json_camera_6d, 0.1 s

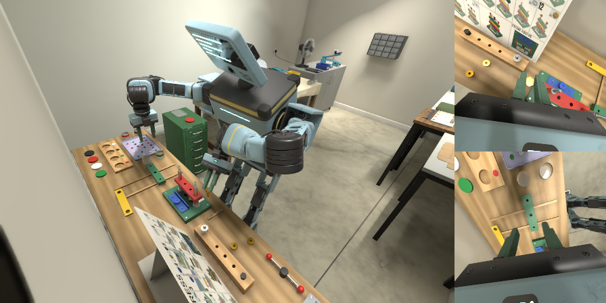R -375 -69 1002, -5 81 58, 79 -32 52, 47. L -74 138 816, -37 93 -3, -86 -32 40, 16. Base. Camera 761, 5 -82 -58
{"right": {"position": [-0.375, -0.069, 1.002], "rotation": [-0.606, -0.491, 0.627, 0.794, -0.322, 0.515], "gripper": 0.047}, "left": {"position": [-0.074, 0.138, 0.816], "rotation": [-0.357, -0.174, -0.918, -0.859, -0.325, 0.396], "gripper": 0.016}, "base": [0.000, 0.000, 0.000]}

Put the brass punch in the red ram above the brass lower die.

{"right": {"position": [-0.375, -0.069, 1.002], "rotation": [-0.606, -0.490, 0.627, 0.794, -0.322, 0.516], "gripper": 0.047}, "left": {"position": [-0.094, 0.099, 0.843], "rotation": [-0.442, -0.209, -0.872, -0.780, -0.391, 0.489], "gripper": 0.009}, "base": [0.000, 0.000, 0.000]}
